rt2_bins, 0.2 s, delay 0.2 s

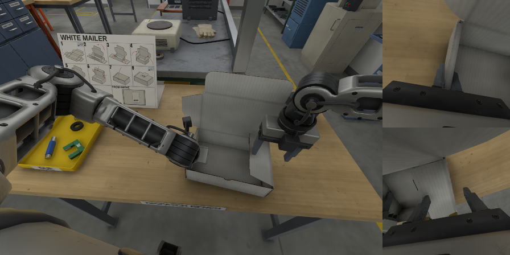R 406 -133 917, 0 1 -100, 2 -100 -1, 78. L 402 95 824, 51 2 -86, 3 -100 0, 9. Base. Head 16 49. Camera 114 21 1300, 64 18 -75, 27 -96 0

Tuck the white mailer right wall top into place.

0 128 129 113 129 101 127 96 128 128 128 128 128 128 255 128 128 128 128 128
